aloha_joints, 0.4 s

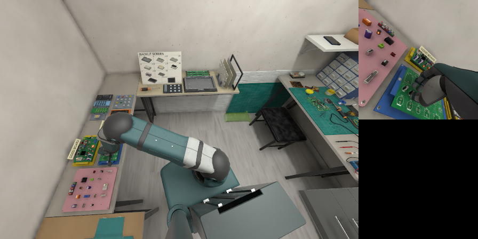R joints -56 62 92 -13 -6, 398 528 848, 7 0 -100, 49 87 3, 11, tips 15 35 124, 24 60 126, 5 61 125. Torso joints 745. Base. Camera 6 151 1683, 51 -18 -84, -32 -95 0
[-0.982, 1.081, 1.604, -0.224, -0.098, 0.11, 0.015, 0.035, 0.124, 0.024, 0.060, 0.126, 0.005, 0.061, 0.125, 0.745, 0.000, 0.000, 0.000]

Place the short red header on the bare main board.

[-0.982, 1.036, 1.632, -0.207, -0.098, 0.16, 0.015, 0.032, 0.124, 0.024, 0.061, 0.125, 0.006, 0.062, 0.125, 0.745, 0.000, 0.000, 0.000]
